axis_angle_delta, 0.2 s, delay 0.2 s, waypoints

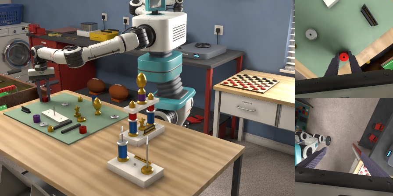R 138 -507 1093, 0 0 -100, 0 -100 0, 128. L 548 389 886, 0 0 -100, 72 69 0, 31. Base. Camera -684 1619 1506, 42 -84 -35, -90 -44 -1

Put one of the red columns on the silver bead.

right position: 0.0 0.0 0.0
left position: 0.0 0.1 1.2; rotation: 0.84 0.28 -0.47 0.3; gripper: 0.0
base: 0.0 0.0 -0.1
